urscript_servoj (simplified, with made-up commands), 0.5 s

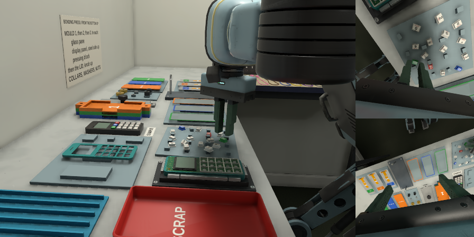R joints 158 34 -88 102 -54 105 -107, 409 -139 321, 0 0 -100, 0 100 0, 110. L joints 119 48 -91 131 89 -90 -40, 381 178 38, 0 0 -100, 83 -55 -1, 17. Torso joints 372. Base. Camera 399 785 250, 14 -94 -31, -99 -15 2
right: servoj([2.7499, 0.5902, -1.5440, 1.7734, -0.9348, 1.8269, -1.8662])
right: rq_move(0)
left: servoj([2.0729, 0.8369, -1.5815, 2.2880, 1.5531, -1.5653, -0.7039])
left: rq_move(216)
set_torso([0.372])
set_base([0.000, 0.000, 0.0000])

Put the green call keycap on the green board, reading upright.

left: servoj([2.0423, 0.8407, -1.5979, 2.2865, 1.5075, -1.5417, -0.7734])
left: rq_move(215)
set_base([0.000, 0.000, 0.0001])
